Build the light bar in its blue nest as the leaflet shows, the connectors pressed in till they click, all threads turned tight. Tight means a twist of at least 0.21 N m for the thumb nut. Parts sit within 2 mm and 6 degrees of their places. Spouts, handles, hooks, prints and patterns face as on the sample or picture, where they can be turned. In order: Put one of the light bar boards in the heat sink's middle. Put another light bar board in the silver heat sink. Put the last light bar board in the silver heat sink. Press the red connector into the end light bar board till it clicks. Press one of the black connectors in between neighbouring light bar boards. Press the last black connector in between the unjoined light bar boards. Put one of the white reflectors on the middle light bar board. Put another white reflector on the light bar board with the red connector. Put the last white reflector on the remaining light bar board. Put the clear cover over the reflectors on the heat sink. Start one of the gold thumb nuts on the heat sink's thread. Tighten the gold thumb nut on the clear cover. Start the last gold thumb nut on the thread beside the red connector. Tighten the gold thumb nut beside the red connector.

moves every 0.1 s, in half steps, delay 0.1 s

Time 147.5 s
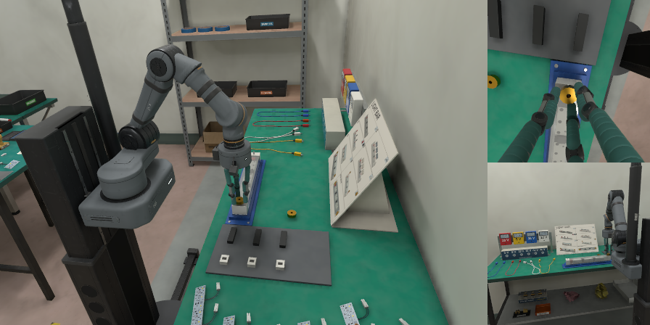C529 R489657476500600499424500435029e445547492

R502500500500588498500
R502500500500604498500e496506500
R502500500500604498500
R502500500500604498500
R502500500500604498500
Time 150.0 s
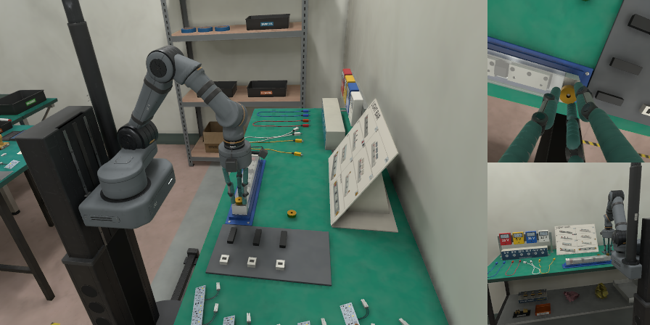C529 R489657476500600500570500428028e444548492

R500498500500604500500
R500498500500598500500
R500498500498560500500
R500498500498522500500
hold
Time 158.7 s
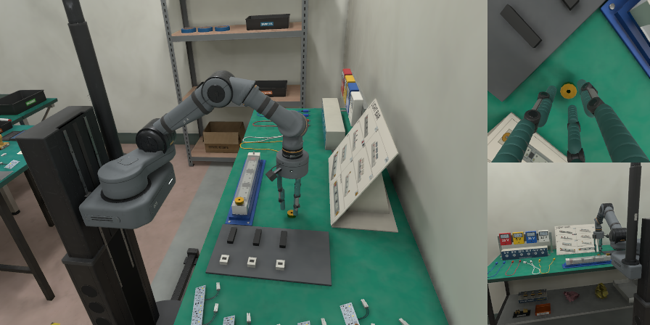C529 R533668474500600499401500517043e482567487

hold
R500506500
R500510500
R500516502
R500520500
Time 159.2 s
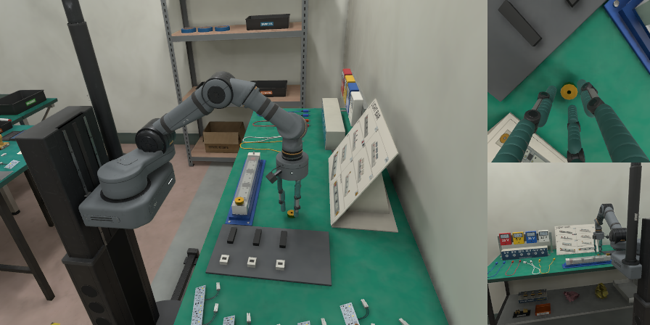C529 R533669474501600499401501517043e482567487

R500518500
R500512500
R500506500
hold
hold
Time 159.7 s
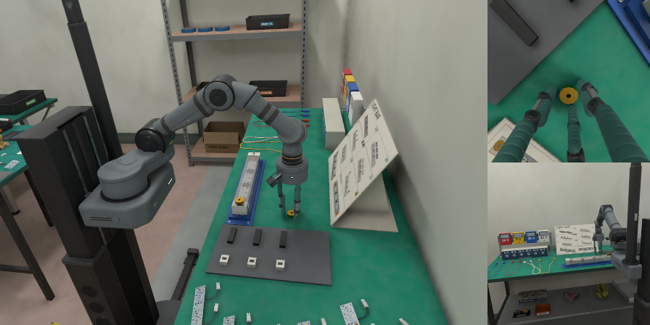C529 R533673474501600499401501517043e483569487

R500500500502500500484
hold
hold
hold
hold
hold
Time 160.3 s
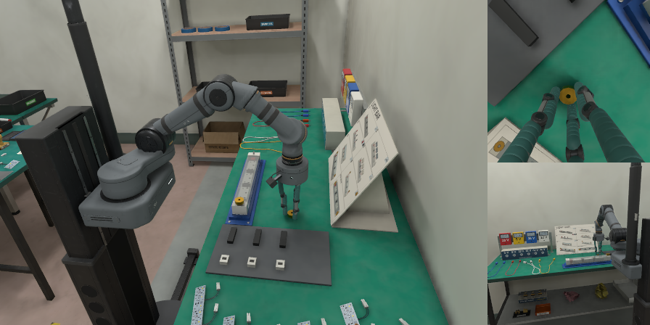C529 R533673474500600500401500517029e483569486

R500482504500498500497
R497462510500494500497
R489438531500482500500
R481424554500470500500
R472432582498458500500
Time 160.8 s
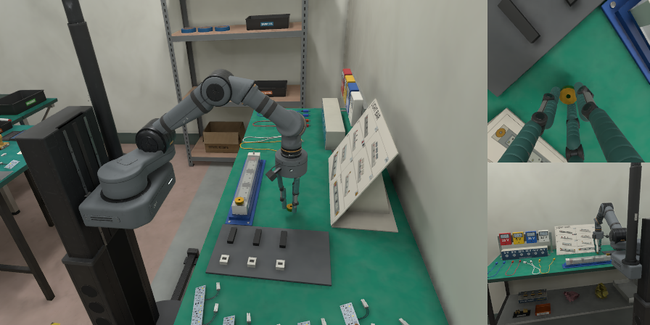C529 R532665477501600500401501511029e480564488

R469450595498450500500
R466474603500446500500
R466492601500444502500e467490555
R466500601500444502500e471500555
R466502601500446502500
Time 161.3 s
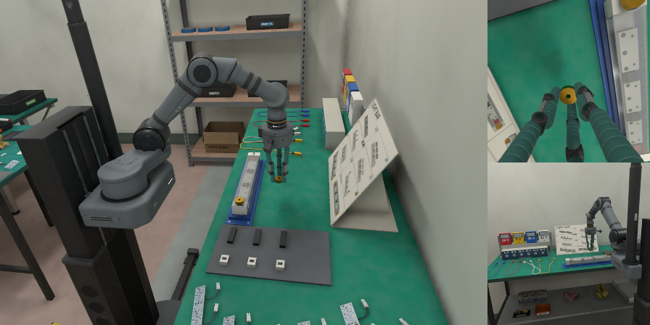C529 R524654503502600499407501464029e468556503

R466500601500446500500
R466500601500446500500
R466500601502446500500
R466500601502446500500
R466500599500446500500
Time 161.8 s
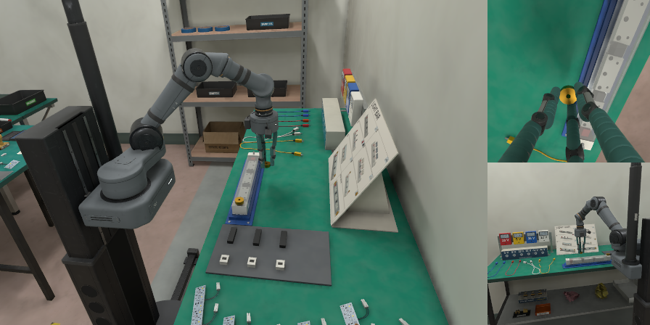C529 R514654531502600500437501422029e462555517

R468500601500446500500
R469500597500448500500
R471500590502452500500e486516545
R478500564502466500500
R486500539502478500500
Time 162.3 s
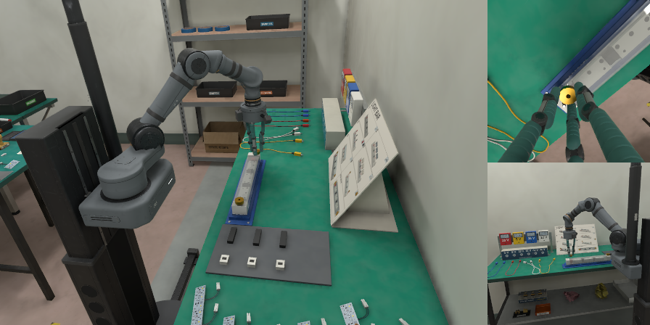C529 R506654558502600500482500402029e457558531

R494498518
R500500504
hold
R500500500500500500500
hold
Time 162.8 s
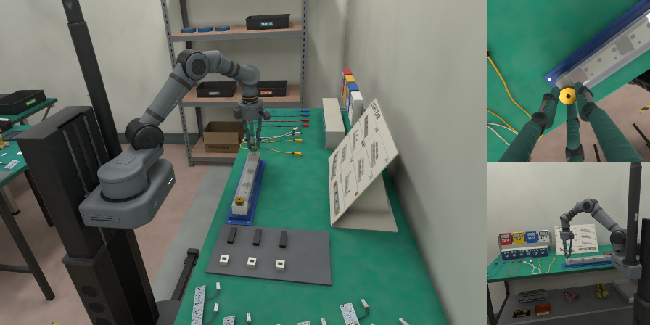C529 R504654563502600500492501400029e456559533

hold
hold
R500502500
R500506500498500500500
R500508500
R500506500
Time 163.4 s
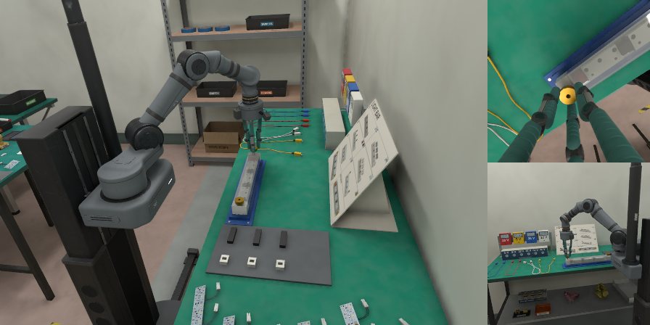C529 R504655563502600500492500400029e457559533

R500506500
hold
hold
hold
R500504500500500500490
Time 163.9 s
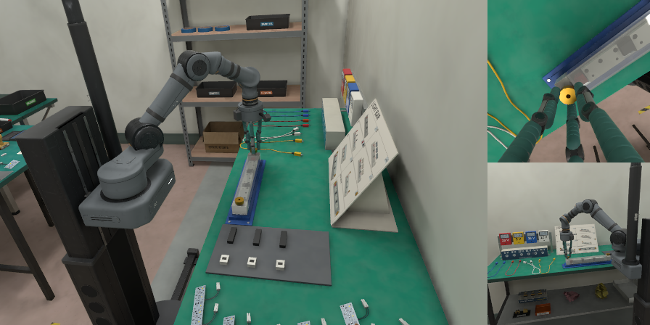C529 R504656563502600499492500400029e457559534

R500510500500508500500
R500508500502546500500
R502502500502588500500
R502502500502608500500
R502502500502608498500e492512503
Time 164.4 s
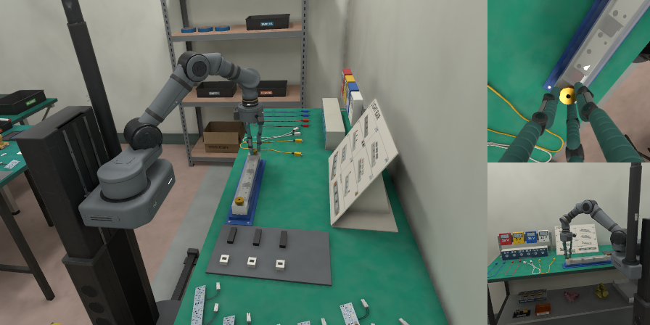C529 R504657563501600499450500414029e457560534

R502502500502608498500
R502502500502610498500
R502502498502610498500
R502502498502610498500e490516501
R502502498502610498500
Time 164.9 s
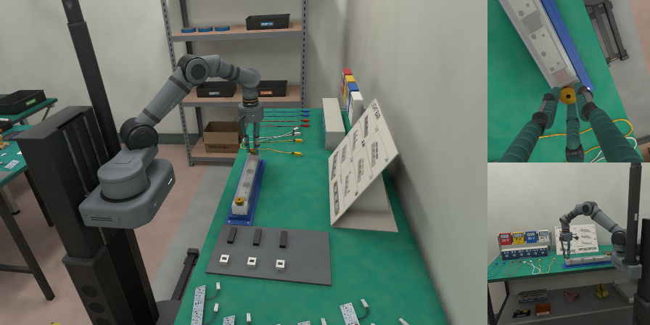C529 R503657563501600499400501500028e456563535

R502502498502608496500
R502502498502610496500
R502502498500610498500
R502502498500610498500e498500500
R502502498500610498500
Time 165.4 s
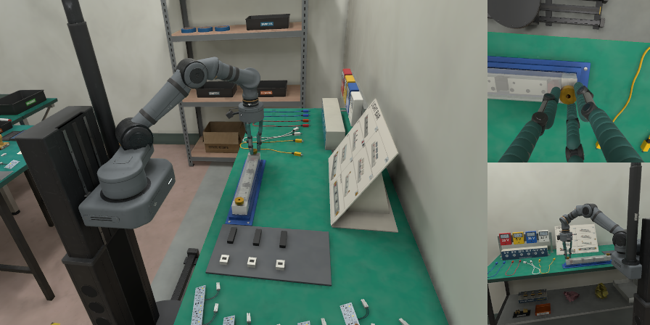C529 R504657563501600499449501586028e454566535

R502502498500610498500
R500502498500610496500e496496500
R500502498500610496500
R500502498500610498500
R500502498500610498500e498498500
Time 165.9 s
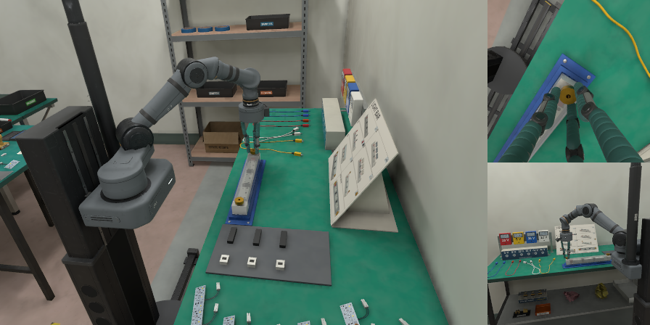C529 R504657563500600500557500582028e454567535

R500502498500608498500
R500502498500610498500e498496500
R500502498500610496500
R500502500500610496500e496496502
R500502500500610498500
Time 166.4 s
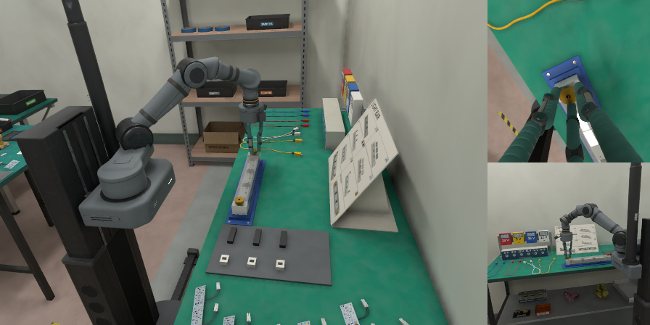C529 R504657563501600500600499502028e454566535

R500502500500610498500
R500500500500610498500
R500500500500610498500
R500500500500602498500e500498502
R500500500500562498500
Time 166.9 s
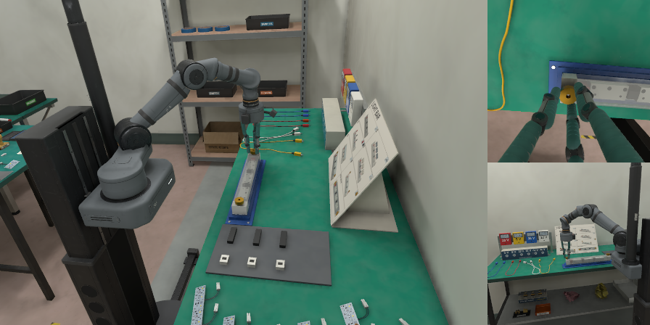C529 R504657563501600500553500415028e454567535

R500500500500522498500
hold
hold
R500502500500500498510
R502502500500500498507
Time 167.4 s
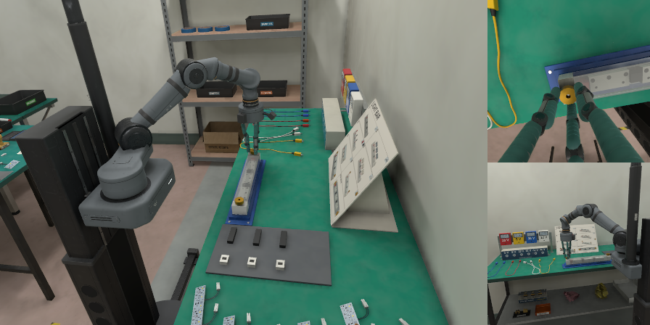C529 R504657563501600500536500407029e454566535

R500500502
hold
R500500500500492500500
R502500498498452500500
R502500500498412500500
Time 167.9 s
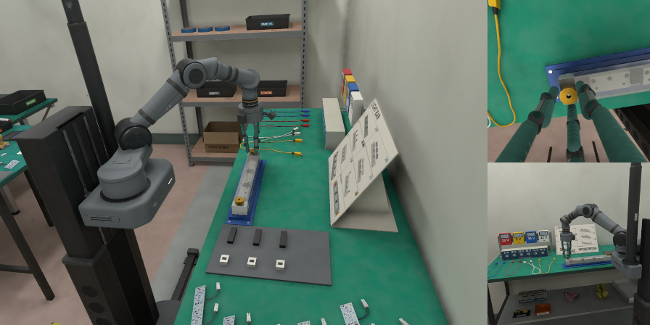C529 R504657563501600500543499410036e453566535

R500500500498394502500
R500500500500390502500
R500500500500390500500
R500500500500390500500
R498500500498388500500
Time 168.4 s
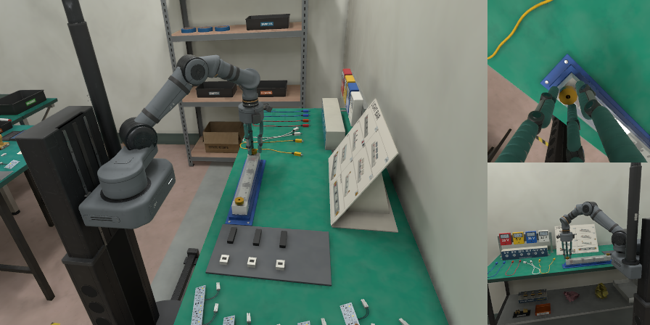C529 R504657563502600500600498499036e455562535

R500500500498390500500e502496500
R500500500498390502500
R500498500500390502500
R502500500500390502500
R502500500500390502500
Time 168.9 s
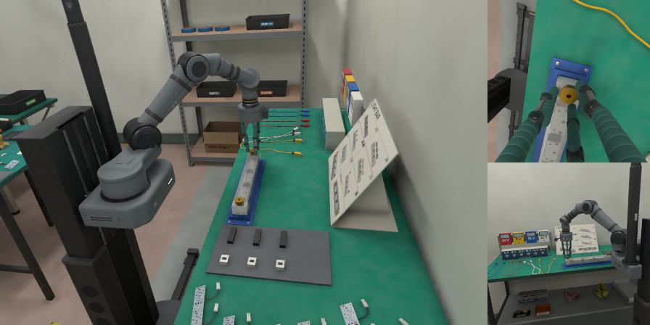C529 R504657563502600500560499580036e456561534

R498500500498390502500
R500500500498390500500
R500500500500390500500
R500500498500390502500
R500500498500390502500e504498496
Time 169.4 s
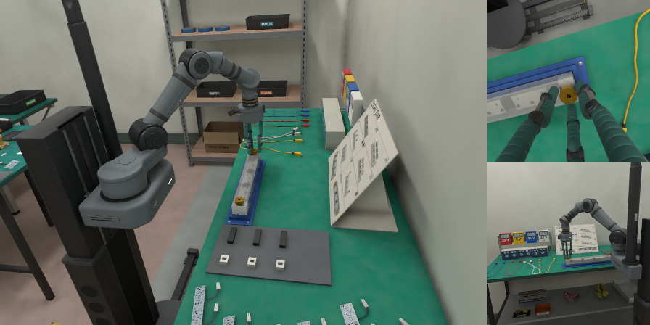C529 R504657563502600500461501592036e459558533

R500500500498390502500
R498500502498390500500
R500500500498390500500
R502500498500390502500
R500500500500390502500
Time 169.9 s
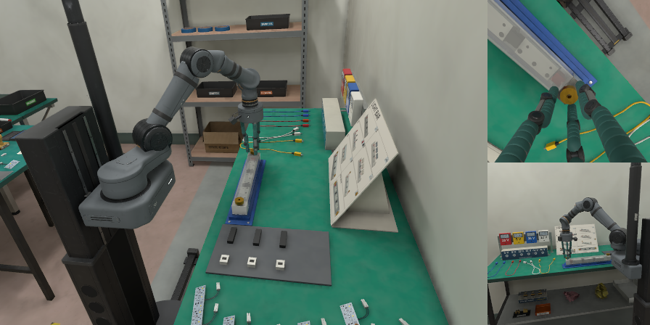C529 R504657563502600499401502511036e460557532

R500500500498392502500
R500500500498390500500
R500500500500390500500
R500500500500390502500
R500500500498390502500e504500498
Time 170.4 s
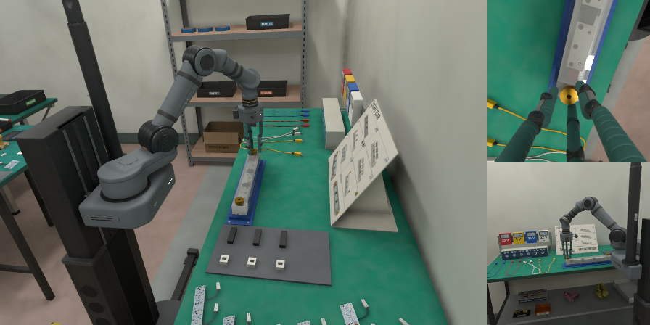C529 R504657563501600500449501414036e464555529

R500500500498398500500
R500500502500436500500
hold
R500500498500498500500
R500500500500500500491
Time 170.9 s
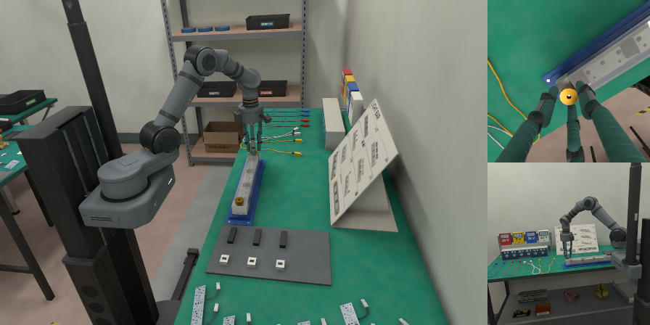C529 R504657563501600500496500400036e464555529

hold
R500500500
hold
hold
hold
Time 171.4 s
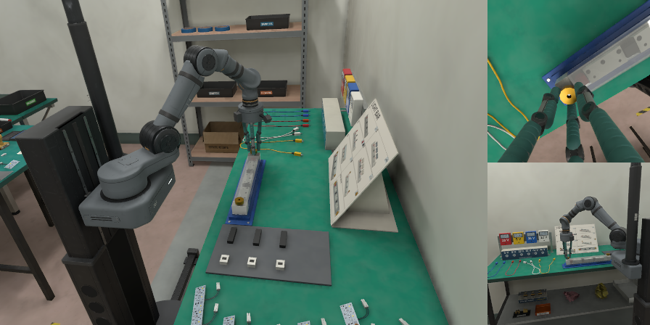C529 R504657563501600500496500400029e464555529

R500500498500500500496
hold
hold
R500500498500546500490
R500500498500590500500
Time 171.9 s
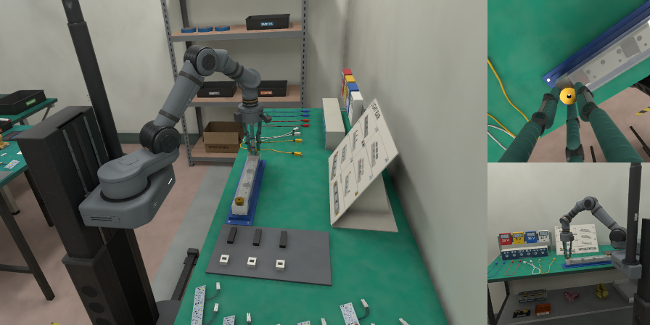C529 R504657563501600500491500400029e464555529

R500500498500606500500
R500500498500608500500
R500500498502608498500
R500500498502606498500e487504509
R500500498502606498500
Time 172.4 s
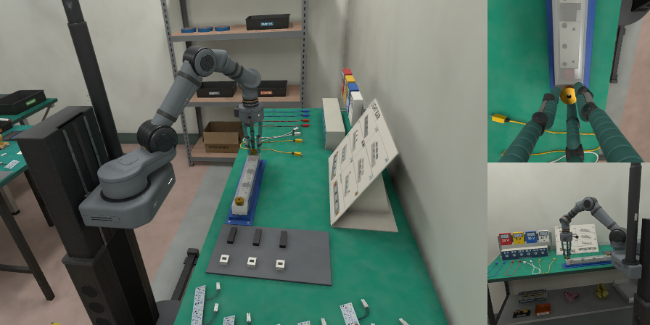C529 R504657563501600500411501454028e463556530

R500500500500608498500
R500500500502606498500
R500500500502606498500
R500500500500606498500
R500500500500608498500
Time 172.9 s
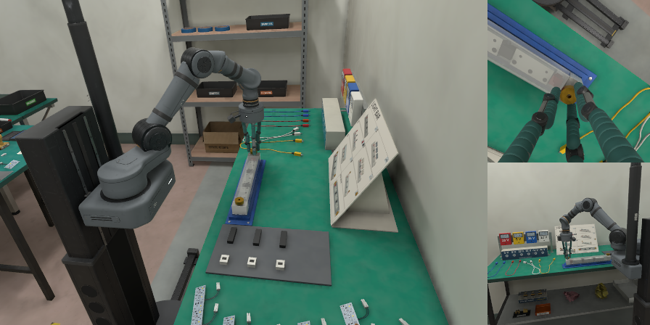C529 R504657563501600499414501550028e461557532

R500500500502608496500
R500500500500606496500
R502500500500606498500e485510505
R502500500500606498500
R502498500500606496500
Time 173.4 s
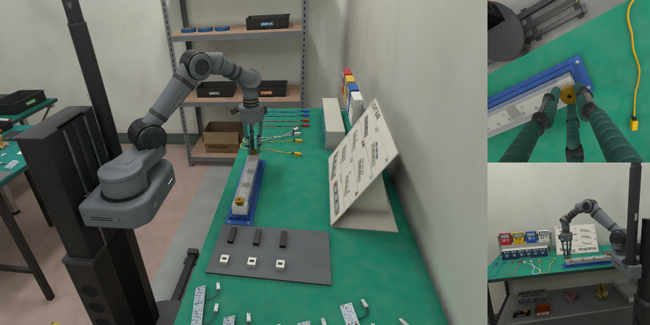C529 R504657563500600499498501600028e459559533

R502498500500606496500
R502498500500606496500
R502498500500606496500
R502498500500606496500
R502498500500606496500
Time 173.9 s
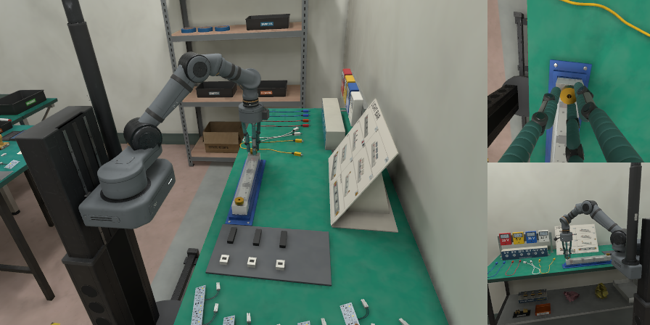C529 R503658563500600500588500547028e457561534

R502498498500608496500e485514505
R502498498500608496500
R502498498500608496500
R502498498500606498500
R502498498500606498500
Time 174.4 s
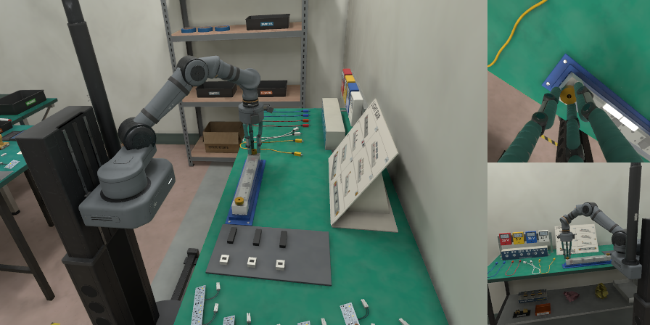C529 R504658563500600500591500458028e455564535

R502498498500600498500
R500498498498562498500
R500498498498522498500
hold
hold
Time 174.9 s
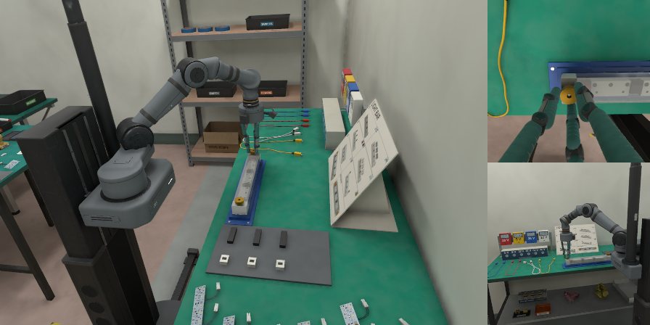C529 R504658563500600500553500415028e454566535

R500498498498500498510
R500498498498500498507
hold
R498500500500498500500
R498502502500490500500
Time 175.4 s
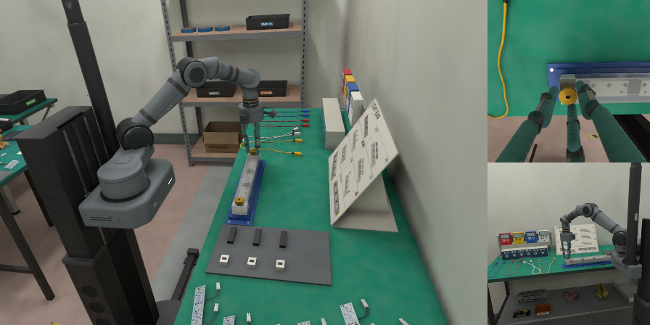C529 R504657563501600500553499415036e454566535

R498500502500454500500
R500500502500414500500
R502500500498394500500
R500500500498392500500e504494500
R500500500498392502500
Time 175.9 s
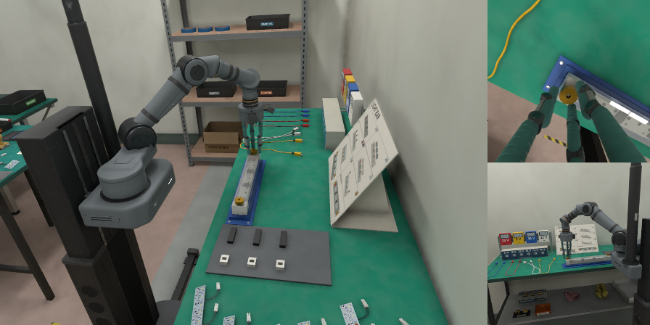C529 R504657563502600499593498465035e455564535

R498500500500390502500
R500500498500390500500
R502500498500392500500
R500498502498392502500
R500500502498392502500
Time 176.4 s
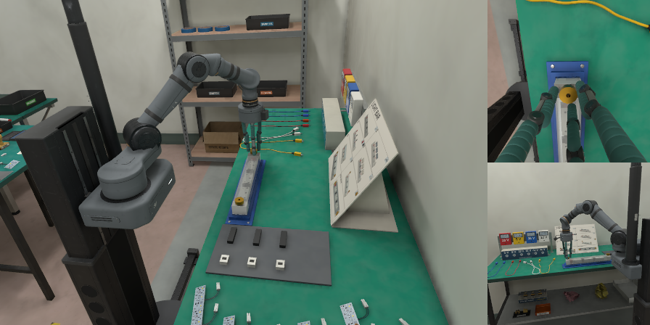C529 R504657563502600499571499570036e457561534

R500502500500392502500e502498498
R500500498500392502500
R498498500500392500500
R500500500500392500500
R502500500498392500500
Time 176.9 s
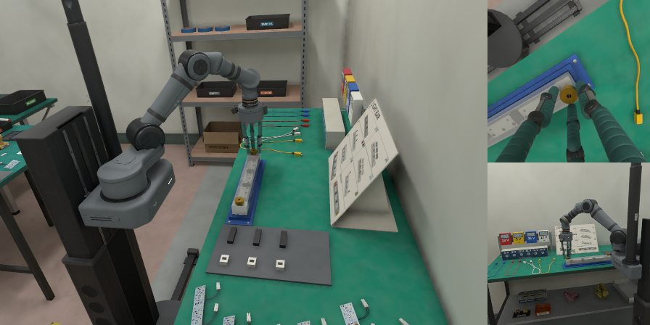C529 R504657563502600500477501597036e458559533

R500500500498392502500
R500500500498392502500
R500500498500392502500
R500500500500392502500
R500500500500392500500
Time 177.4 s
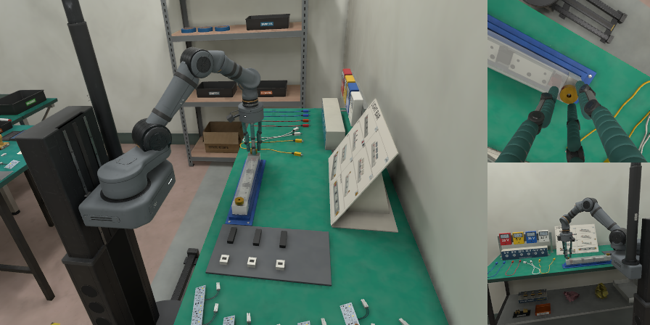C529 R504657563501600500405501531036e461557532

R500500500498390500500
R500500500498392502500e504500498
R500500500498392502500
R500500500500392502500
R500500500500392500500
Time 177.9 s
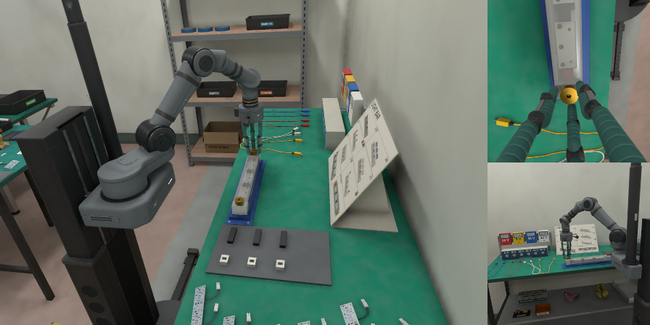C529 R504657563501600499418501442035e462556531

R500500498500392500500
R500500500498392500500
R500500500498398502500
R500500500498436502500
hold
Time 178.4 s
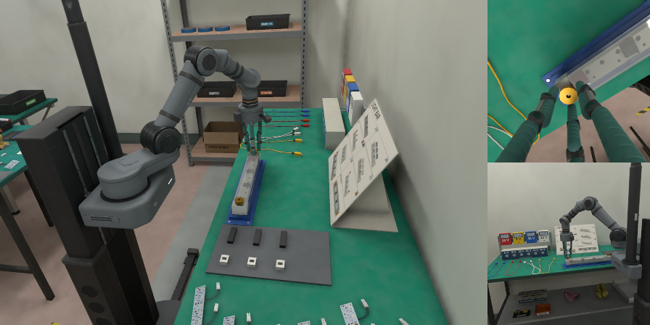C529 R504657563501600499504499400036e465555529

hold
R500500500502500500491
hold
hold
hold
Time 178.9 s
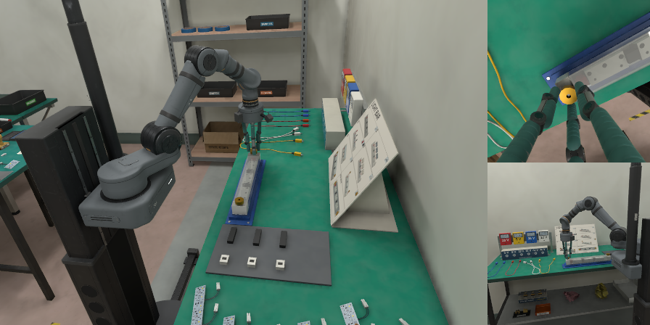C529 R504657563501600500505500400030e465555528

hold
hold
R502500498500546498490
R502500498500592498500e489502511
R502500498500608500500
